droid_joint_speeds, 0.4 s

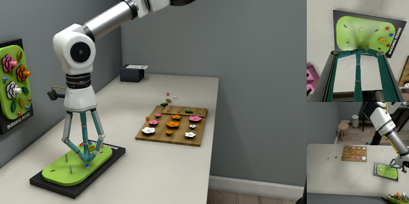R joints 88 9 -117 58 -78 65 -10, 606 25 841, 0 -1 -100, -53 -85 1, 0, tips 0 -3 199, 5 4 199, -4 4 200. Torso joints 423. Base. Camera 243 655 1260, 25 -90 -35, -96 -27 -1

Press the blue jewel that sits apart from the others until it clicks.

[-0.04, -0.02, -0.01, -0.03, -0.01, -0.02, -0.01, 1.00, 0.000, -0.017, 0.007, 0.023, 0.015, 0.010, -0.021, 0.015, 0.012, 0.000, 0.000, 0.000, 0.000]
